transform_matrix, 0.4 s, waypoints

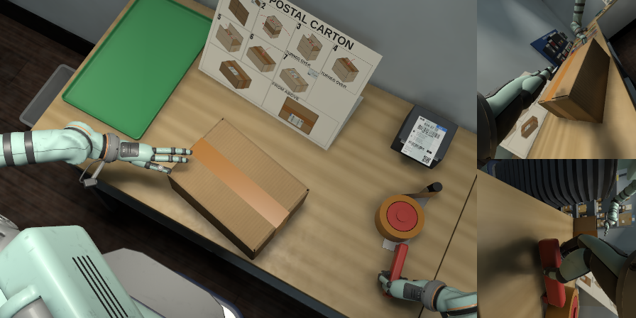R 422 -423 32, 45 22 -86, -45 90 0, 16, tips 16 24 104, 18 55 105, 4 52 104. L 360 175 122, 22 -34 -91, -49 77 -41, 24, tips 47 -87 63, 23 -120 81, 4 -129 86. Base. Camera 93 -176 1245, 31 17 -94, 50 -87 1
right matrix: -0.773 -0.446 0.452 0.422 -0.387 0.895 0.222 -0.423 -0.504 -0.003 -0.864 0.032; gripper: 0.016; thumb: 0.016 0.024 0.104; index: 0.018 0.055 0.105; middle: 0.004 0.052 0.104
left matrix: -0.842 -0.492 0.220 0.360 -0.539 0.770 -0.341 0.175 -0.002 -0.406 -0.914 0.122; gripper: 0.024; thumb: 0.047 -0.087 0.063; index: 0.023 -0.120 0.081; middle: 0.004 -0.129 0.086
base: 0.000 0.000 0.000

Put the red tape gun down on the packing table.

right matrix: -0.774 -0.447 0.449 0.421 -0.388 0.894 0.224 -0.423 -0.501 -0.001 -0.865 0.034; gripper: 0.020; thumb: 0.016 0.023 0.104; index: 0.018 0.056 0.105; middle: 0.004 0.054 0.104
left matrix: -0.842 -0.493 0.220 0.361 -0.539 0.770 -0.341 0.175 -0.002 -0.406 -0.914 0.122; thumb: 0.046 -0.087 0.063; middle: 0.004 -0.128 0.086
